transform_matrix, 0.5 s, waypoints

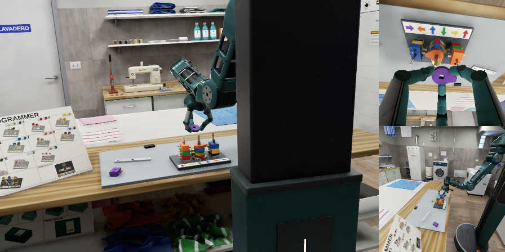R 545 83 161, 34 7 -94, 28 95 17, 37, tips 0 -26 151, 22 13 151, -24 14 152. Base. Camera -719 301 473, 96 -15 -23, -17 -98 -5
matrix: -0.899 0.277 0.339 0.545 0.318 0.945 0.070 0.083 -0.301 0.171 -0.938 0.161; gripper: 0.037; thumb: 0.000 -0.026 0.151; index: 0.022 0.013 0.151; middle: -0.024 0.014 0.152
base: 0.000 0.000 0.000

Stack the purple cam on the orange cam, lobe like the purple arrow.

matrix: -0.989 0.150 0.014 0.547 0.150 0.989 0.003 0.068 -0.013 0.005 -1.000 0.152; gripper: 0.022; thumb: 0.000 -0.011 0.145; index: 0.005 0.001 0.142; middle: -0.006 0.000 0.142
